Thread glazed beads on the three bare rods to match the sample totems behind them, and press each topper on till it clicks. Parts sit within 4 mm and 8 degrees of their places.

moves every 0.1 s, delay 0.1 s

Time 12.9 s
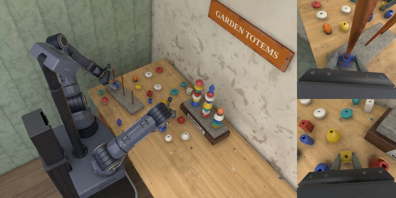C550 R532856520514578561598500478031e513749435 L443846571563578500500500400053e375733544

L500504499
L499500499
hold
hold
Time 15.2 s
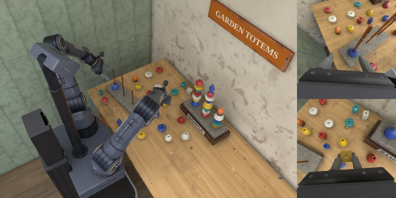C550 R522826520516588545594500467031e496730431 L432826581559581501502500400080e378722529

R461465507496513501500 L525493534500497500500
R459468508498513501500 L536497535500497499500
R458474509500513500500 L544501533501496498500
R458479511502513499500 L548503530501496497500
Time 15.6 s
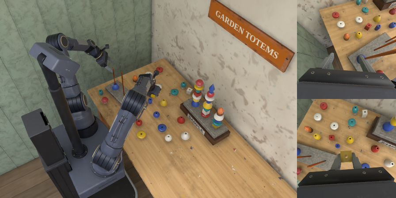C550 R506812523521591536587500450031e483723433 L441823595559581503505499400080e379727538

R459484511504512497500 L550506525501496497500
R461489511505511496500 L552508523501495497500
R463493511506511495500 L554510520501495497500
R466497511507510494500 L554511518501495497500
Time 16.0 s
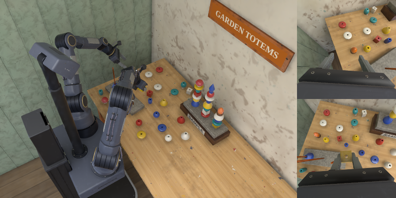C550 R489805529531588536577499436031e469719436 L462826607562578507511500401080e387735551

R471500510508509493500 L554512516501495496500
R477503508508508493500 L554513514501494496500
R485503506506506494500 L554514512502494496500
R492502503504504496500 L555516511502494497500
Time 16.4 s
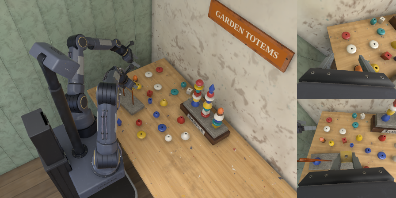C550 R477805533543581540568500426031e454719441 L484831614565575511518499402080e400745560

R498501500502502498500 L553517510501494497500
L552519509501494497500
L544520508502494497500
L535520506502494498500
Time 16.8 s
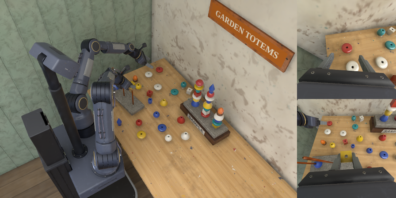C550 R475806534548578541565500424031e450720443 L507838619567572517526499403080e417756564

L522517504501496499500
L511511502
L503506500500499500500
hold
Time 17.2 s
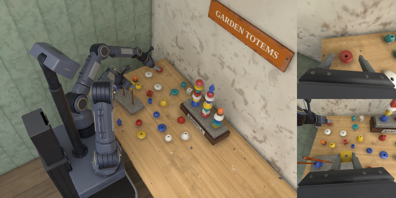C550 R475806534548578541565500424031e450720443 L518846621567571522531500405080e427764564

L499499499
hold
R500500499 L500500499
R499506498500501500500 L503505499
R499512498 L505510500
